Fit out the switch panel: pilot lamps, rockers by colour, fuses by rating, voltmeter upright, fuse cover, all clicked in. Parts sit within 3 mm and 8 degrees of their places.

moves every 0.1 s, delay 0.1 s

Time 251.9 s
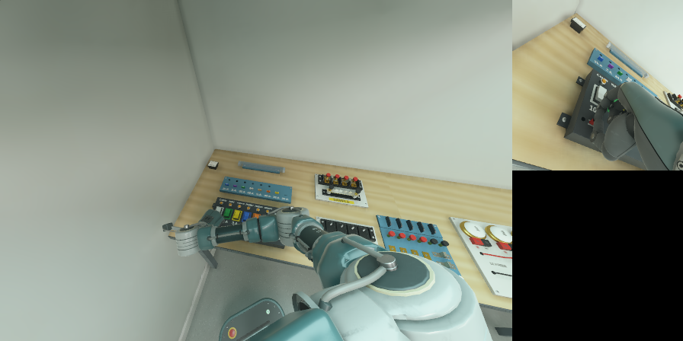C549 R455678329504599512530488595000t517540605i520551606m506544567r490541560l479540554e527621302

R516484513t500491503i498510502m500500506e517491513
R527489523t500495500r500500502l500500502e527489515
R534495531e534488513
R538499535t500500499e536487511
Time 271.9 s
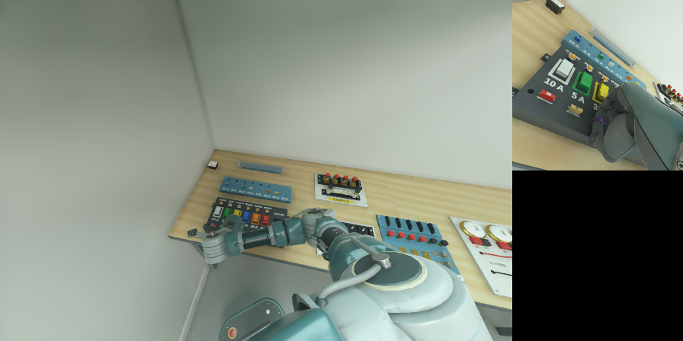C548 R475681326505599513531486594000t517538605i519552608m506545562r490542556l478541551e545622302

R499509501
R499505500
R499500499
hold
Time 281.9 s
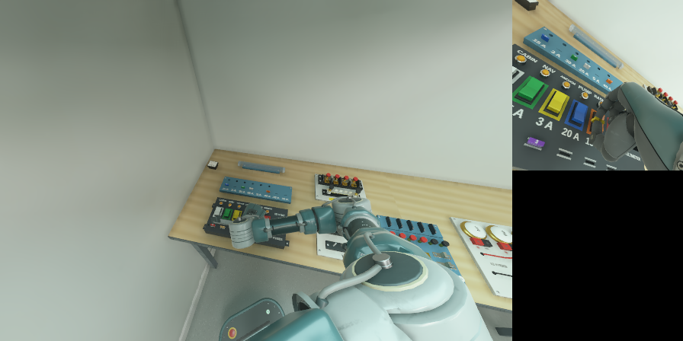C549 R494673331505599513531487594000t517538606i519552608m507545563r490542556l478541551e564613304

R486511482
R494509492
R498503497
hold
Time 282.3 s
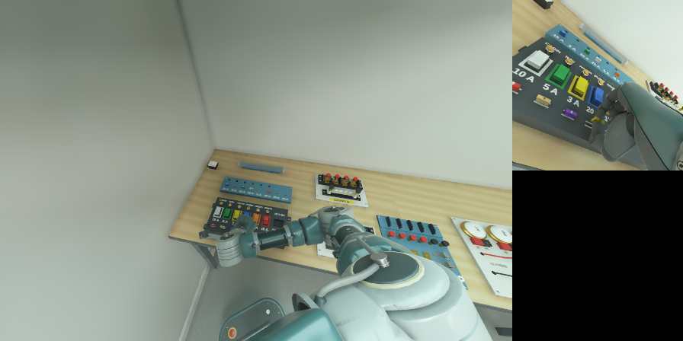C549 R487676322506599513531486594000t517538606i519552608m507545563r490542556l478541551e557619301

hold
R499502499
R500504499
R500505499500499500500
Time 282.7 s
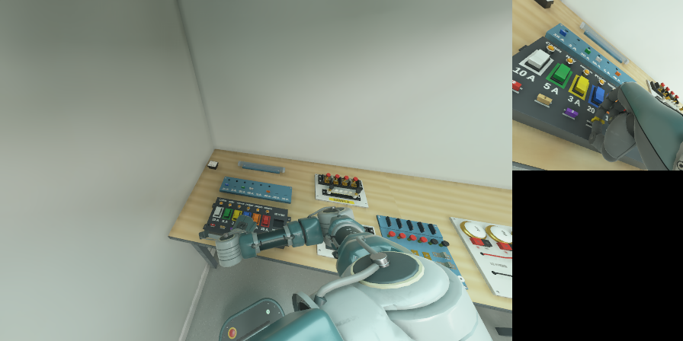C549 R487677322506599512531486594000t517538606i519552608m507545563r490542556l478541551e557619301

R500505499
R500506500
R500506499e499499502
R501506499
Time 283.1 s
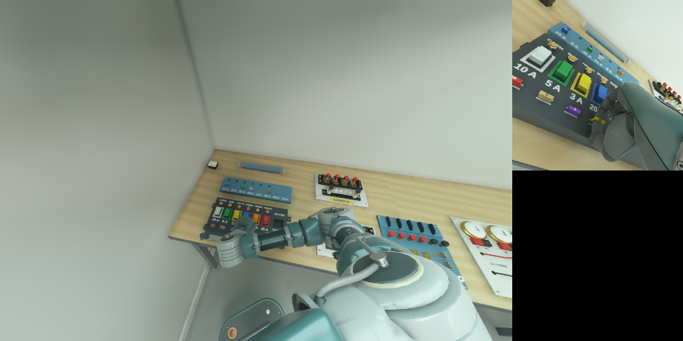C549 R487679322505599513530486594000t517538606i519552608m507545563r490542556l478541551e557619301

R502508500
R499508500
R497508501
R499506501t504520486i505480484r500501500l500501500
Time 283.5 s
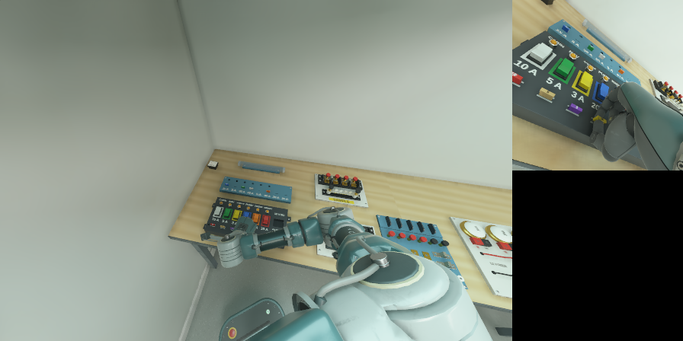C549 R487681323505599513530486594000t517539604i519551607m507545563r490542556l478541551e557619302

R502506501
R500507501
R498507501
R500507501
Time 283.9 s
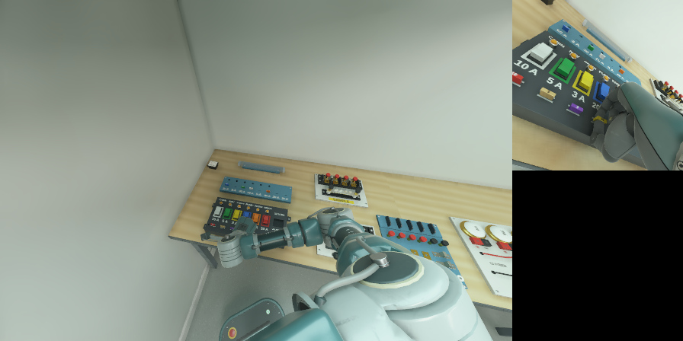C548 R487681323505599513530486594000t517539603i519551606m507545563r490543556l478542551e557620302

R502507501
R501508501
R499507501
R499503500
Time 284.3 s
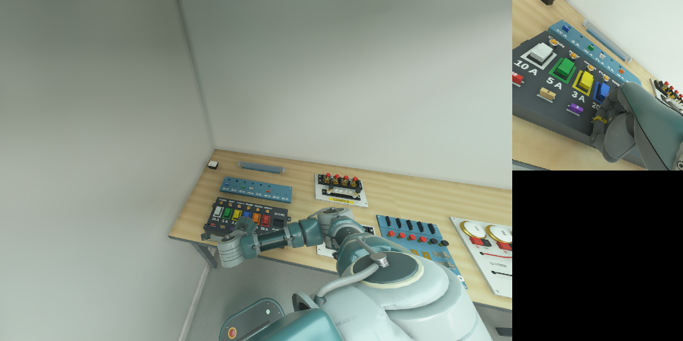C548 R487681323505599513530486594000t517539603i519551606m507545563r490543556l478542551e557620302

R499498500
R499498500
hold
hold
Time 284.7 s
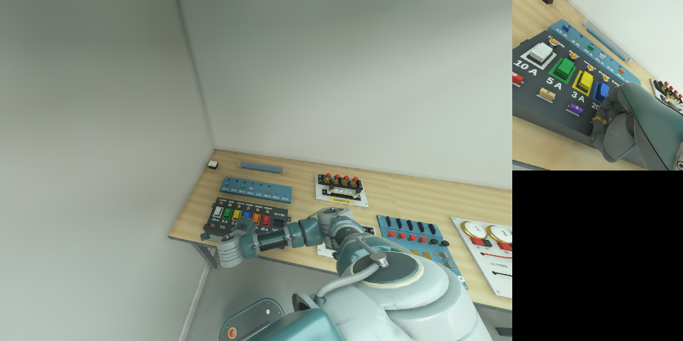C549 R487680322506599512530487594000t517539604i519551607m507545563r490543556l478542551e557620301

Rt502511494i502489493
Rt500500499i500499500
Rt500499500i500501500
R499499499t500498500
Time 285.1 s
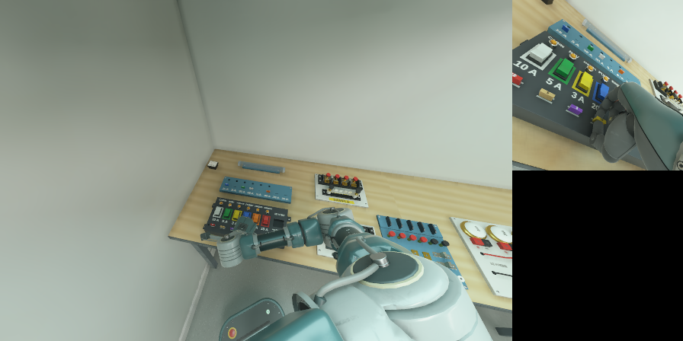C549 R487680323506599512530486594000t516537605i519552607m507545563r490543556l478542551e557620301

Rt500499500i500502500
Rt500498500
Rt501494502i499508500m500499504r500499502l501498502
Rt501494501m500500506r500498506l500499503
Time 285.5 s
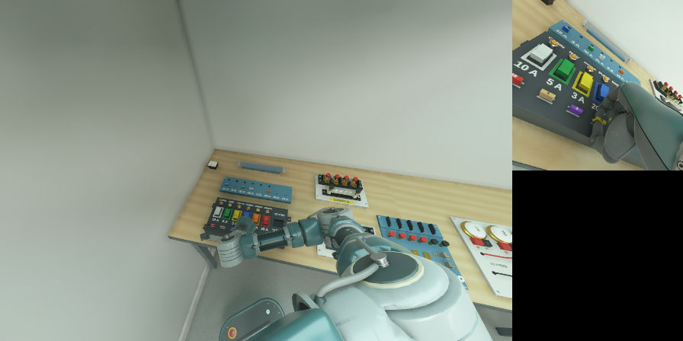C549 R487680322506599512530486595001t516534605i519555607m507544564r490542557l478541552e557620301

Rt501497501m500500506r500499505l501498506
Rt501498501m500500506r500499503
R500495498m499499505r500500502l500500503
R500486499r500500502l500500502
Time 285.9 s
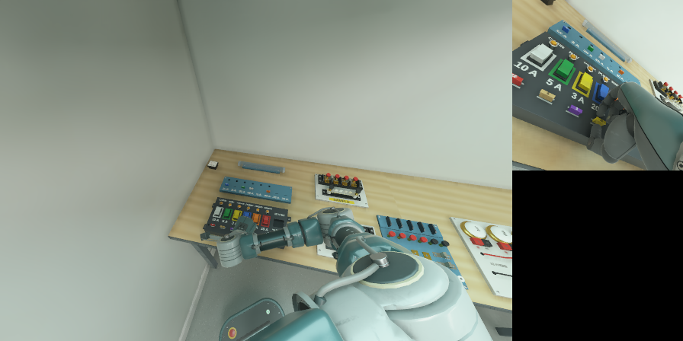C549 R487680322506599512530487595006t517531606i518561607m507544571r490541562l479539557e557620301

R500484499t500501501r500500502l500500502
R500490499t500502500m500500501r500500502
Rr500500502
Rt500502500
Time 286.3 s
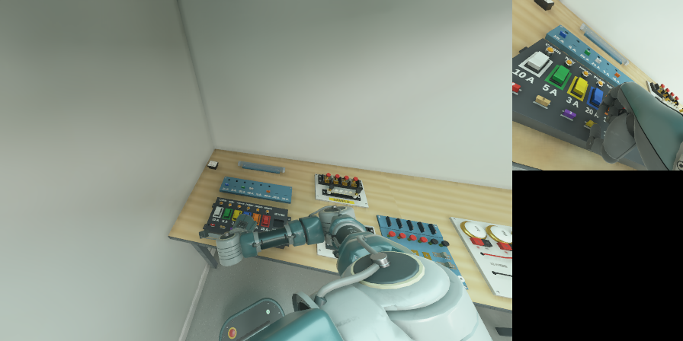C549 R487675322506599512530487595005t518532606i518561608m506543574r490541565l478540559e558619302

hold
Rt500504500i500495500r500499501
Rt500504500
hold
Rt500502500i501495500
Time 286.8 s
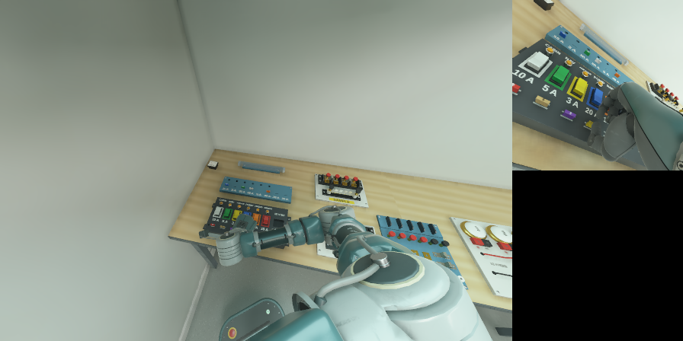C549 R487675322506599512530487595000t518536607i518557608m506543574r490540566l478540559e558619302

Rt500502500i501495500
Ri501495500
Rt500502500i500497500
Rt500504500
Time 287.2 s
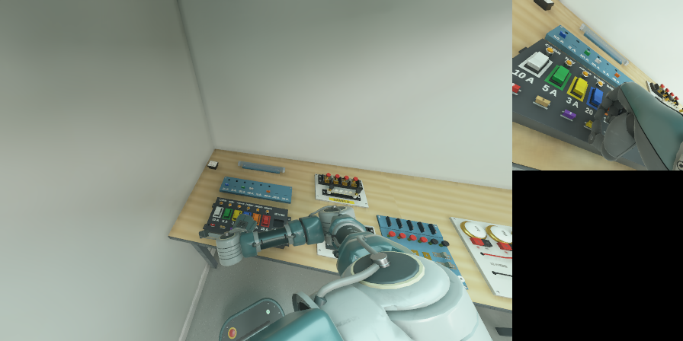C549 R487675322506599512530487595000t518538607i519552608m506543574r490540566l478540559e558619302

R499500499t500505500
R498501498t500500499i500499499
R498503498500500501500t500502498i501496498m500500499r500500499l501500499
R499507498m500500497r500500497l501500498e500499501
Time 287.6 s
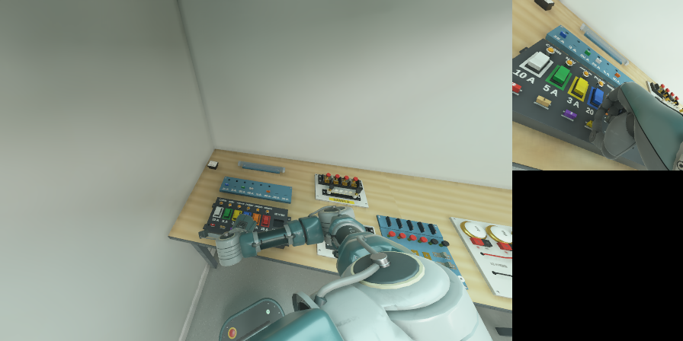C549 R487676322505599512530487595000t518540607i519552608m506543574r490540566l478540559e557619301

R500511499l500500497
R500512499i500498499m500500497r500500497
R500512498t501506497i501494497m500500498r500501498
Rt502510495i502491495m500500497r500501498l500501498
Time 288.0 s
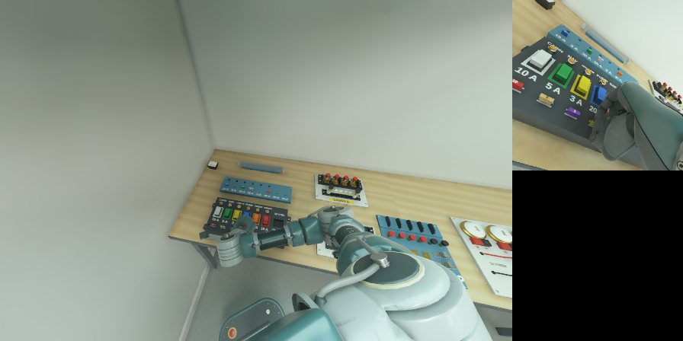C548 R486678323504599513530486594000t517540604i520551606m506543570r490540562l478540556e557619302

R501511499t502512495i502489495m500500497r500500497l501501498
Rm500500497r500500497l501501498
Rt502511496i502490496m500500497l500501498
R501507499t502509497i501492497m500500499l500500499
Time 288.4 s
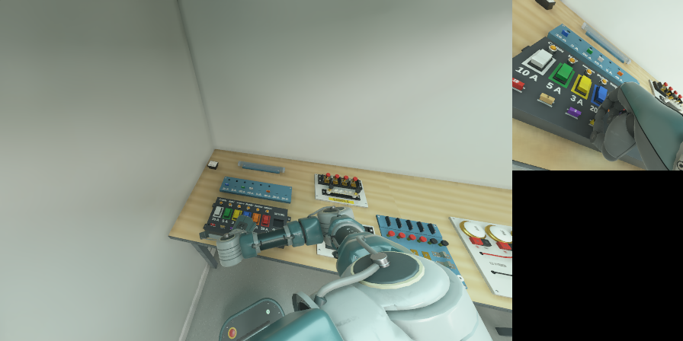C548 R486678323504599513530486594000t517540604i520551605m506543567r490540560l479541554e557619302

R501501499t501502500i500499500m500500502r500500502l500500502
R500495502t501494502i499509502m500500507r500498503l500499503
R498490508t500490502i498512502r500500506
R492488518i498510501m500500503l501498503
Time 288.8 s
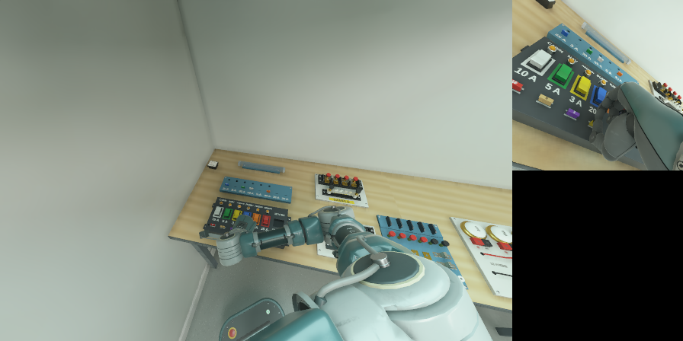C549 R486676324505599512530487595000t518536606i519558607m506543572r490539562l478540556e557618302

R487491530t500495501m500501503l501499503e490491513
R483496539i499502500r500500502e485490516
R481498546l500500502e483491515
R481499548e481492514
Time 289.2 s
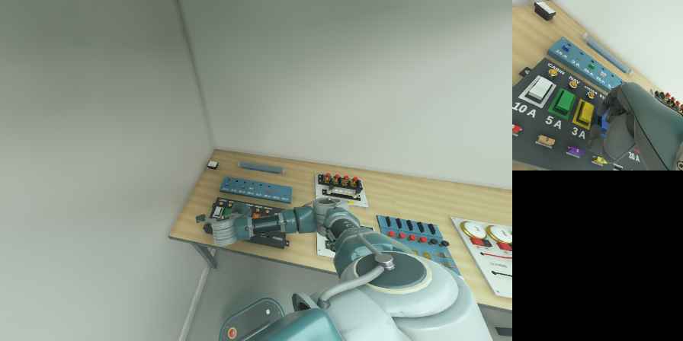C549 R481674337505599512530487595008t517531607i518563608m506544574r490540566l479539559e553616306

R480499548e478491513
R480498549e476491513
R480498549e473491512
R481499549e471491511
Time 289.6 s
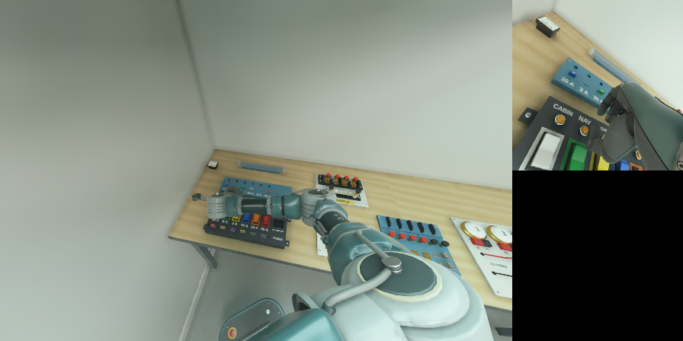C549 R473674358505599511530488595008t518531607i518563608m506544574r490540566l479539560e544612312

R481499548e468490510
R482501545e466490508
R483505541e464491505
R487510530
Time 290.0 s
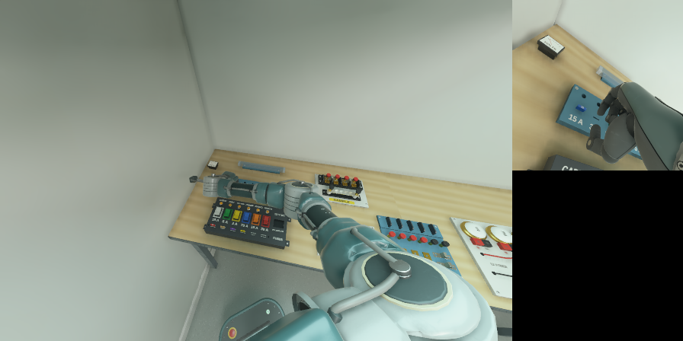C549 R464675380504599511530488595008t518531607i518563608m506544574r490540566l479539560e527607316

R492514517
R497513506
hold
hold
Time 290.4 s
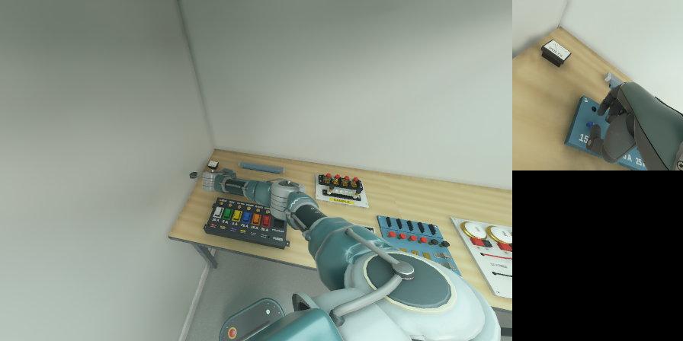C549 R463680385504599511530488595008t518531607i518563608m506544574r490540566l479539560e521607315

hold
R500500499
hold
hold
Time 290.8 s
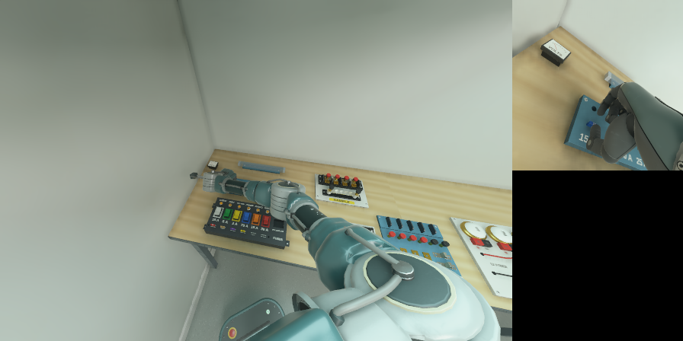C549 R463680385504599511530488595008t518531607i518563608m506544574r490540566l479539560e521607315

R500505498500500499500
R500510497
R500511497
R500508499
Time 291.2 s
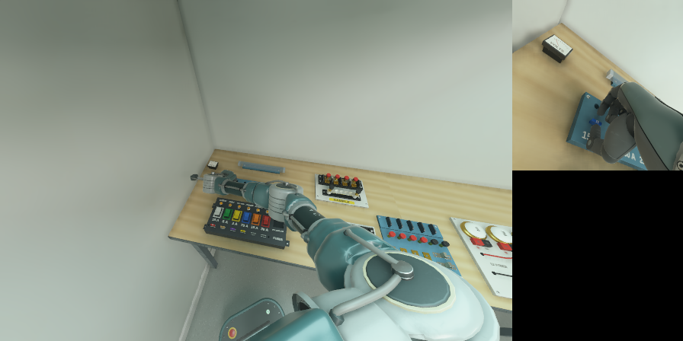C549 R463683384505599511530488595008t518531607i518563608m506544574r490540566l479539560e520608314

hold
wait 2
Rt500503500i500497500
Rt500505500i501495500
hold
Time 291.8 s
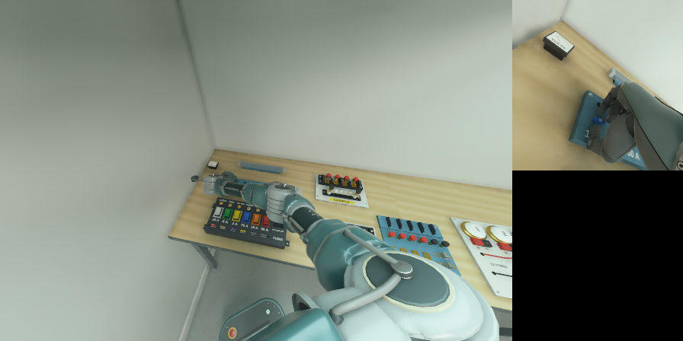C549 R463685384505599511530488595007t518531607i518563608m506544574r490540566l479539560e519609313

Ri501495500
Ri500495500
Rt500501500i500495500
Rt500502500i500495500
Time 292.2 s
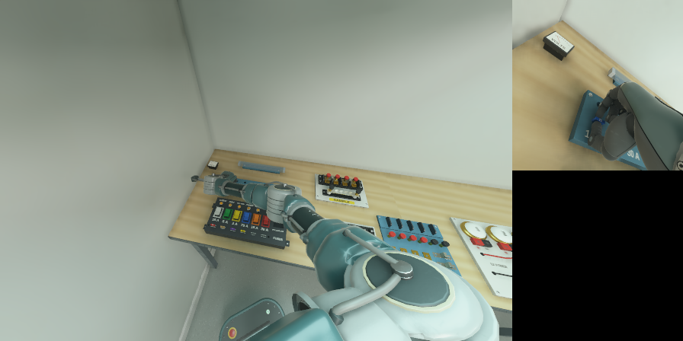C549 R463685384505599511530488595000t517536607i519557608m506544574r490540566l479539560e519609313

Rt500503500i501496500
Rt501502498i501496498
Rt502512492i503489492m500500497r500500498l500500498
Rt503519486i504482485r500500497l501500497
